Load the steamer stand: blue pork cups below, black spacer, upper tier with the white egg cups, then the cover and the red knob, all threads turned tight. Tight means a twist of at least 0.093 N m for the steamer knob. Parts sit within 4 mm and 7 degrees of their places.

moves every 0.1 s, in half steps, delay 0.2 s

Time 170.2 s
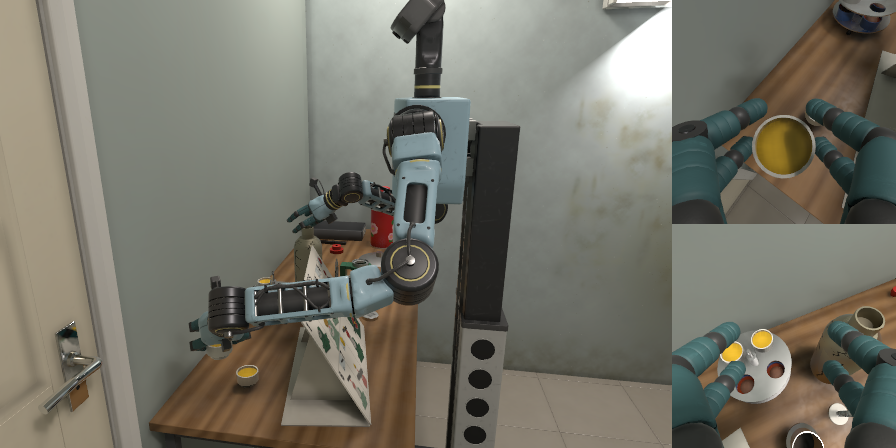C516 R476599590433558547558500581067t519458631i519542631m481542631r481458631e576590600 L439617461472562573593500536029t519524629i519479629m481468631r481532631e530571423

L500360480502532501500
L500364480500532500500
L499370482500530500500
L500386485500526500500
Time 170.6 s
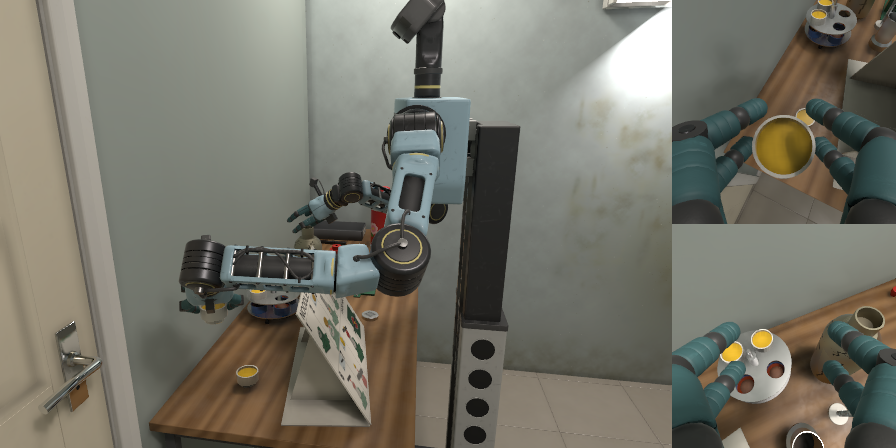C516 R476599590433558547558500581067t519458631i519542631m481542631r481458631e576590600 L439596458485562577598500519029t519524629i519479629m481468631r481532631e523564419

L501408487502520501500
L501440492
hold
hold
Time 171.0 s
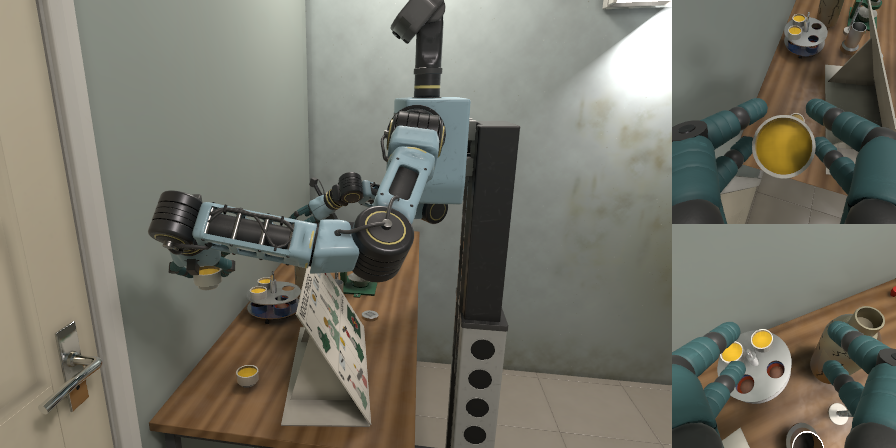C516 R476599590433558547558500581067t519458631i519542631m481542631r481458631e576590600 L439578455496562579600500505029t519524629i519479629m481468631r481532631e517557417

hold
hold
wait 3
L503500503
hold
